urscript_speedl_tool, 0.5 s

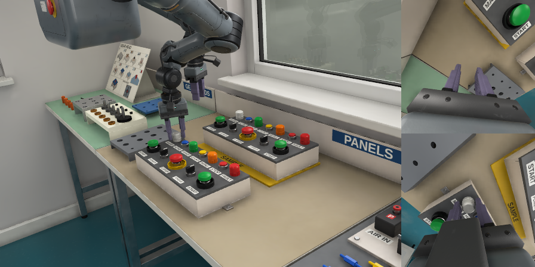R -136 513 1284, 0 100 1, 98 0 22, 36. L -52 447 1515, 0 100 0, -46 0 -89, 34. Base. Camera 601, -4 37 93, 100 10 0

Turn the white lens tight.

speedl(in_tool([-0.001, 0.000, 0.001, 0.01, 0.01, -2.09]), a=5) # right
rq_move(157) # right
speedl(in_tool([0.000, 0.000, 0.000, 0.00, 0.00, 0.00]), a=5) # left
rq_move(162) # left
set_base([0.000, 0.000, 0.000])
